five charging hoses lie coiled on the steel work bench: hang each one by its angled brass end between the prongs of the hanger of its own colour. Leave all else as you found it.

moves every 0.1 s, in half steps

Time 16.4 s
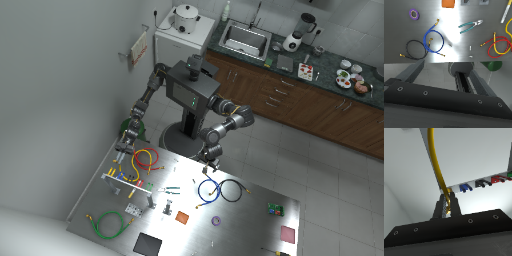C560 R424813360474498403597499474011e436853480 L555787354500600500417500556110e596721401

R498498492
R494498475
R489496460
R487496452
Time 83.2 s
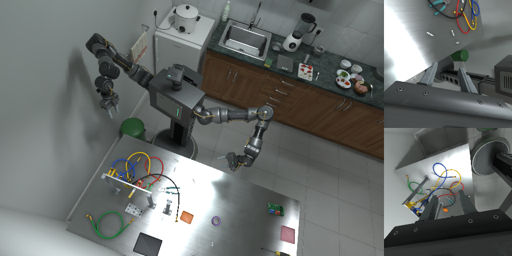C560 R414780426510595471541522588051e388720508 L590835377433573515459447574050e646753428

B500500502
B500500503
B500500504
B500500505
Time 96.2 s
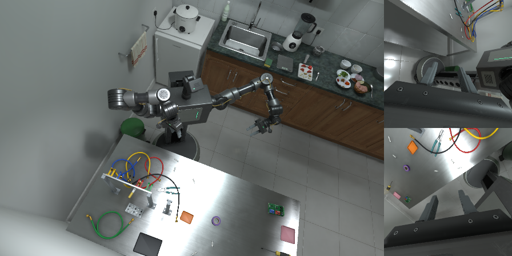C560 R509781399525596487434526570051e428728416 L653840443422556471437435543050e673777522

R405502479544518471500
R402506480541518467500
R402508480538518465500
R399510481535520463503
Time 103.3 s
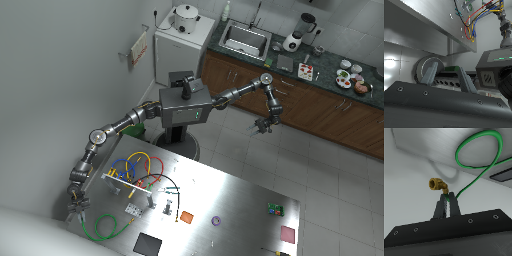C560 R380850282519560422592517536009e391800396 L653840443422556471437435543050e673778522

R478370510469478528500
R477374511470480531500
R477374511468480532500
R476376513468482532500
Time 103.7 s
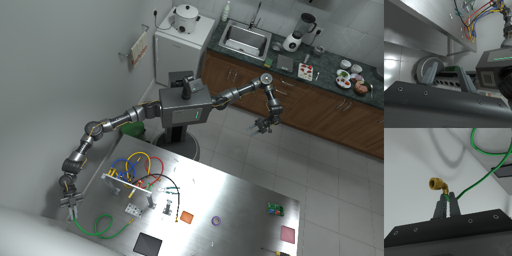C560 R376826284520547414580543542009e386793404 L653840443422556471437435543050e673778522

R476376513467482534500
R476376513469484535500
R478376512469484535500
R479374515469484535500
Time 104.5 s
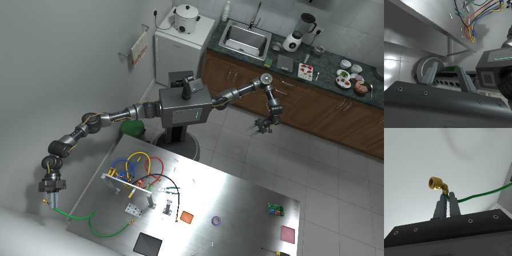C560 R367778291523518404542587526009e383783412 L653840443422556471437435543050e673778522

R485374533463490529500
R486374538463492526500
R487374541459494524500
R487374548457496521500
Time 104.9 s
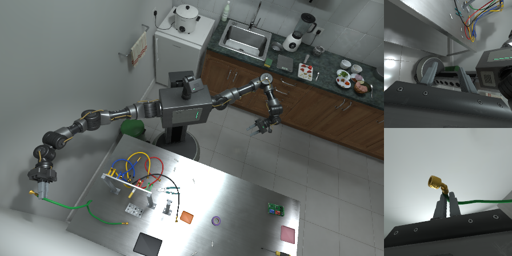C560 R364754297527499404524597505009e383779415 L653840443422556471437435543050e673778522

R486376553456496518500
R489378556456498515500
R493378561455498512500
R494380567455498508500
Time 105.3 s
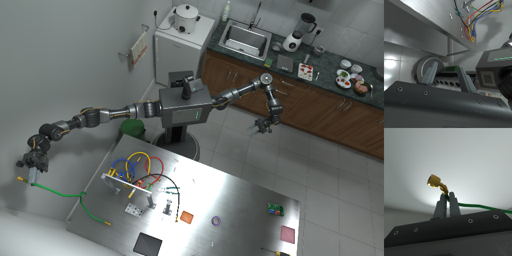C560 R362731308530475408513597477009e382777418 L653840443422556471437435543050e673778522

R498382572454498507500
R501386575453498504500
R505388580451496503500
R509390585452490501500
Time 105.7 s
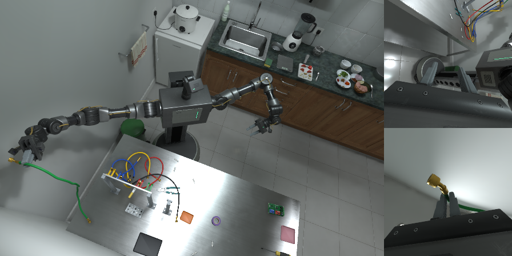C560 R362709322533449420510586450009e381778420 L653840443422556471437435543050e673778522

R515394587455488501500
R520398590455484501500
R524402595456480499500
R529408598458476500500
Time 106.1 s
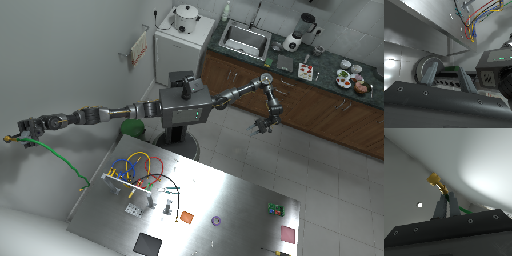C560 R365689340540429442516568428009e382776419 L653840443422556471437435543050e673778522

R535414599461474499500
R539422601461470499500
R542426603461466499500
R548432602465464500500
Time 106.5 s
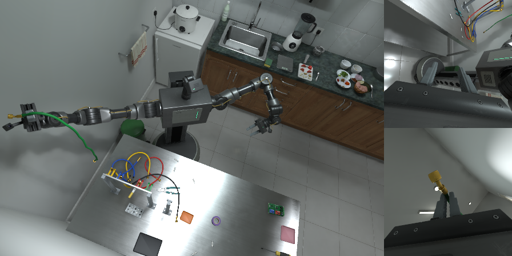C560 R372674359548418471531547417009e385773416 L653840443422556471437435543050e673778522

R554434603467464501500
R564438602470462503500
R572442600472462507500
R586448593479464511500
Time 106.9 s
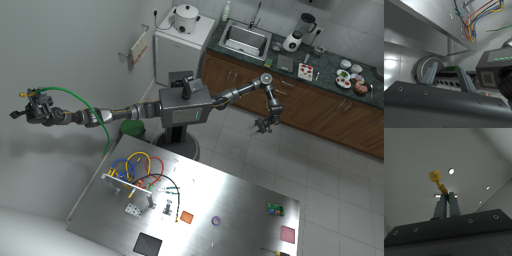C560 R384662378554416500550532419009e389769412 L653840443422556471437435543050e673778522

R598456586483468516500
R612468571491474523500
R619480554499480528500
R627490533512484533500e495484516
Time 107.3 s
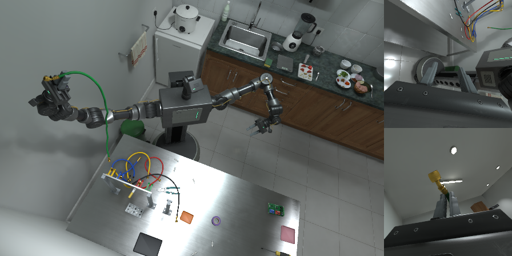C560 R404655392563424516560534428009e391766411 L653840443422556471437435543050e673778522

R631500517523488535500e491484523
R627508500531490533500e490484524
R626512490536494534500
R622514481541496532500
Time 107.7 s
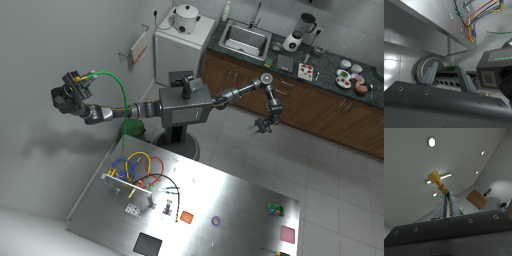C560 R429656394578437509555559441009e390763415 L653840443422556471437435543050e673777522

R619514479544498532500
R616518475547498531500
R613518473547500531500
R610520469548500532500
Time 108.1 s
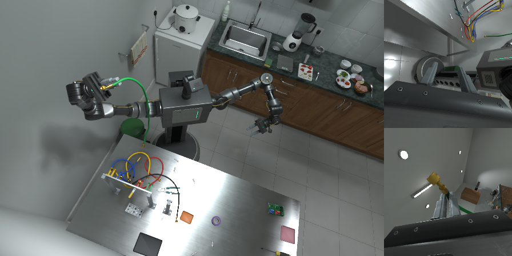C560 R451659389589454495541583462009e392756418 L653840443422556471437435543050e673777522

R608520470549502530500
R603520469548502529500
R594518473545502525500
R575516478537502520500
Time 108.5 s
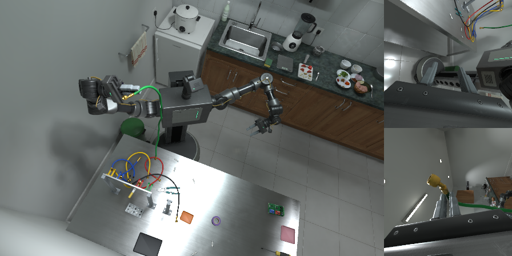C560 R471663384596475484523597491009e400745421 L653840443422556471437435543050e673777521

R553512483527502514500
R527506491514502508500
R508502495
R500500500502500501500
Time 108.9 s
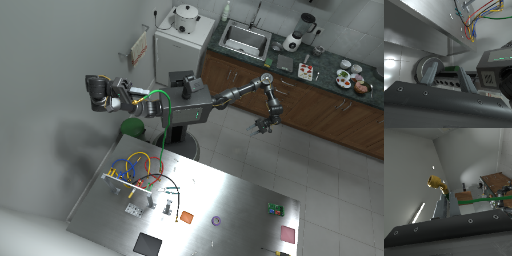C560 R478665381597484480517599503009e405740422 L653840443422556471437435543050e673777521

hold
hold
hold
hold
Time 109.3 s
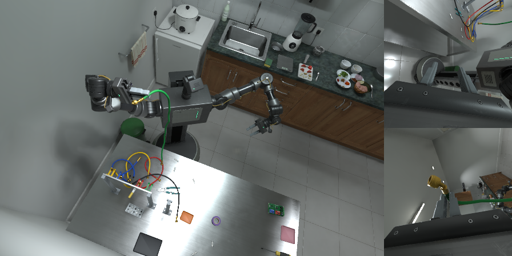C560 R478665381597485480516599503009e405739422 L653840443422556471437435543050e673777521

hold
hold
hold
hold
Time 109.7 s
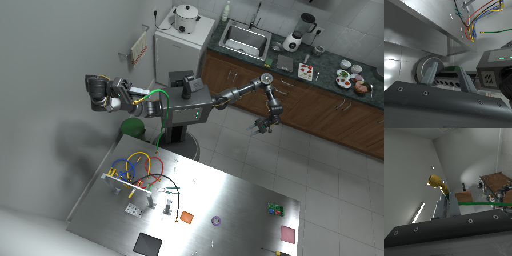C560 R478665381597485480516599503009e405739422 L653840443422556471437435543050e673777522

hold
hold
hold
hold
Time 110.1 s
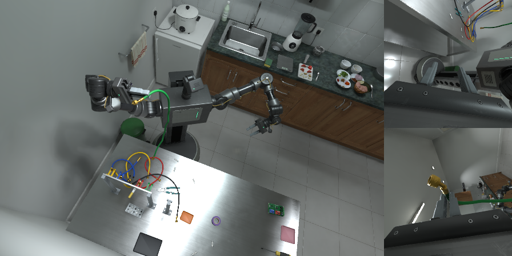C560 R478665381597485480516599503009e405739422 L653840443422556471437435543050e673777522

hold
hold
hold
hold
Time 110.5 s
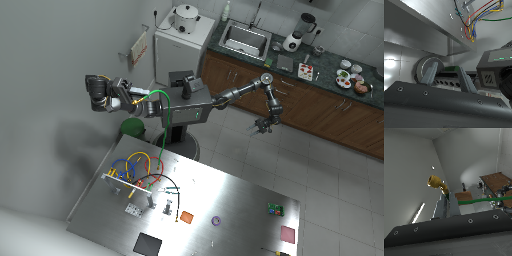C560 R478665381597485480516599503009e405739422 L653840443422556471437435543050e673777522

hold
hold
hold
hold
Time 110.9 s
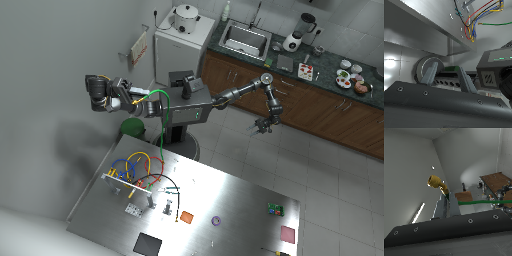C560 R478665381597485480516599503009e405739422 L653840443422556471437435543050e673777522

hold
hold
hold
hold
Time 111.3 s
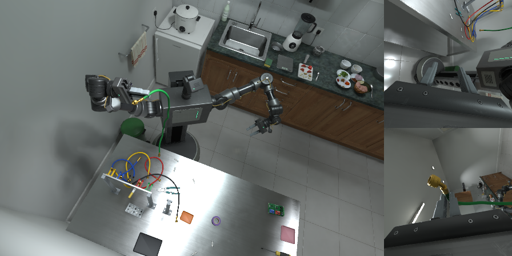C560 R478665381597485480516599503009e405739422 L653840443422556471437435543050e673777522

hold
hold
hold
hold
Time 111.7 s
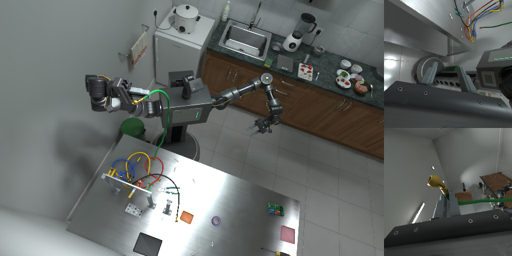C560 R478665381597485480516599503009e405739422 L653840443422556471437435543050e673777522

hold
hold
hold
hold
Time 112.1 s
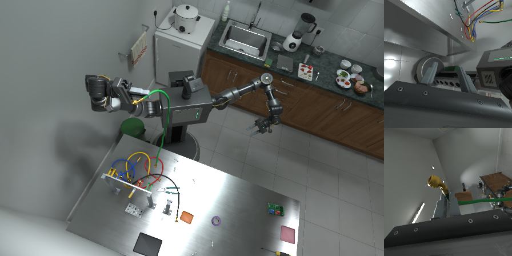C560 R478665381597485480516599503009e405739422 L653840443422556471437435543050e673777522

hold
hold
hold
hold
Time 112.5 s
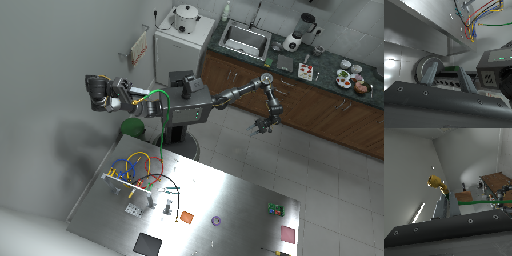C560 R478665381597485480516599503009e405739422 L653840443422556471437435543050e673777522

hold
hold
hold
hold
